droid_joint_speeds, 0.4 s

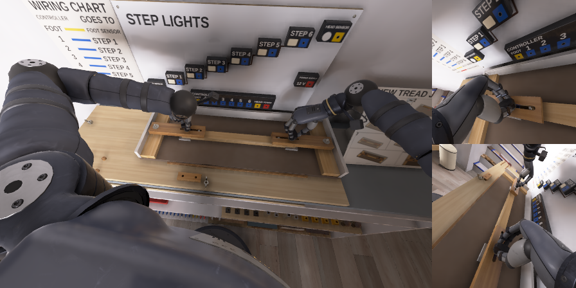R joints 78 25 -86 62 116 -72 -75, 587 -77 979, 0 0 -100, -27 96 -1, 12, tips 13 31 124, 24 57 125, 6 60 125, -10 40 62, -21 40 56. L joints 84 65 -104 128 44 -95 120, 445 329 978, -1 0 -100, -60 -80 0, 12, tips 16 -32 124, 24 -58 126, 6 -60 125, -10 -40 58, -21 -40 53. Torso joints 770. Base. Head 26 56. Camera 115 32 1469, 50 25 -83, 44 -90 0

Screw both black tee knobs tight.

[0.15, 0.40, -0.36, 0.87, -0.81, 1.05, 2.14, 1.00, 0.004, 0.004, -0.001, 0.000, 0.000, 0.001, -0.001, -0.005, -0.002, 0.000, 0.001, -0.007, -0.001, 0.001, -0.006, 0.02, 0.61, -0.06, 0.08, -0.17, 1.36, -1.77, 1.00, 0.000, 0.000, 0.000, -0.001, 0.002, -0.001, 0.000, 0.000, 0.000, -0.002, -0.003, -0.004, -0.001, -0.001, -0.003, 0.003, 0.000, 0.000, 0.000, 0.00, 0.00]
